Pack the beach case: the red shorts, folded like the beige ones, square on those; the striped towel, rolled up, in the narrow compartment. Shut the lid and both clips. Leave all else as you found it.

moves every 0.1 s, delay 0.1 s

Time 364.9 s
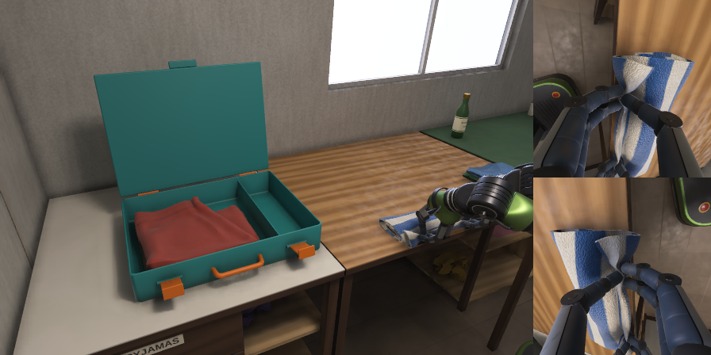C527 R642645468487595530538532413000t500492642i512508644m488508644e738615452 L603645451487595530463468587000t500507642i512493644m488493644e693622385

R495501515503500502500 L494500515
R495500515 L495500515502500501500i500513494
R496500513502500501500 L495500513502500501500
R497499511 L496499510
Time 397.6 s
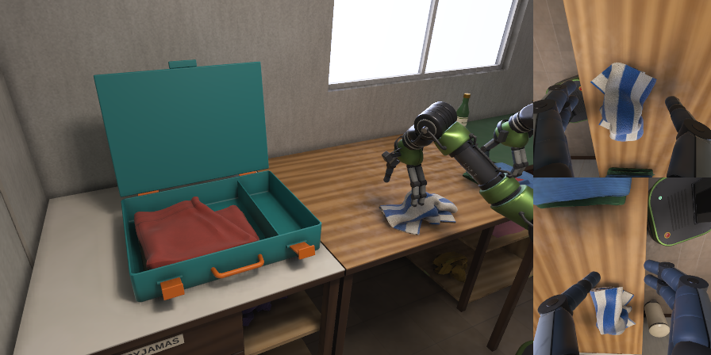C527 R669618493498600505541505409062t500460646i512539647m488539647e744617464 L592623475500600500470500595124t500571645i512430646m488430647e656611413

R484504499498499500500t500495500i500505500m500505500 L500505503500504500500
R485504500i500504500 L500505503500505500500t500501500i500499500m500499500
R485504501499499500500t500495500i500505500m500505500 L500505503500505500500
R485504500499499499500t500496500i500505500 L501505503500505500500
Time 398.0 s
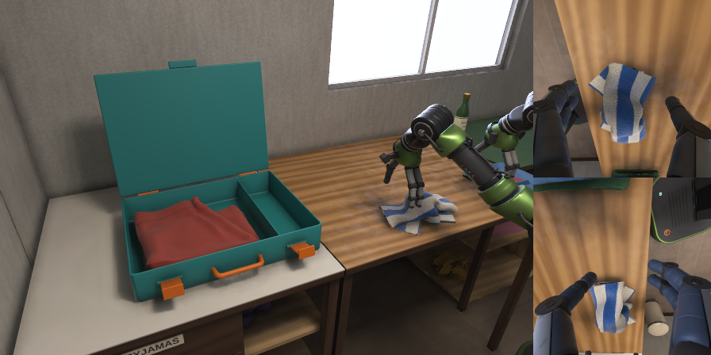C527 R663619493499600503542503409072t500455646i512544647m488544647e740615464 L592625476500600499475501597124t500571645i512430646m488430647e656611413

R486504500498499499500t500495500i500505500m500505500 L501504502500504500500
R486504500t500496500i500505500m500505500 L501504502500504500500t500501500
R487504500t500495500i500505500m500505500 L501504502500504500500
R487505500499499500500t500495500i500505500m500505500 L501505502500505500500
